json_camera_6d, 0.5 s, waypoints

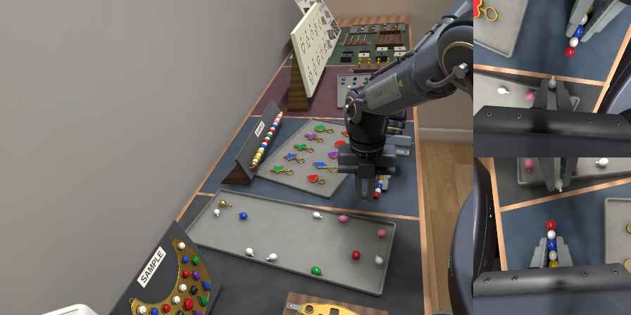R 344 64 909, -15 99 3, -87 -15 46, 15. L 282 83 833, 14 83 53, 95 3 -31, 12. Base. Camera 1440, -14 -84 -53
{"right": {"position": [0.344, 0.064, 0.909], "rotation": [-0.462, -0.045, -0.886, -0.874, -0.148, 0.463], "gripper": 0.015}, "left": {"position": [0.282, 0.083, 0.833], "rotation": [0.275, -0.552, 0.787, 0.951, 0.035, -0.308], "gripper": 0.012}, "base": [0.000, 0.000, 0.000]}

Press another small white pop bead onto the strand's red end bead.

{"right": {"position": [0.344, 0.064, 0.910], "rotation": [-0.462, -0.046, -0.886, -0.874, -0.148, 0.463], "gripper": 0.000}, "left": {"position": [0.311, 0.098, 0.858], "rotation": [0.465, -0.531, 0.709, 0.874, 0.145, -0.464], "gripper": 0.000}, "base": [0.000, 0.000, 0.000]}
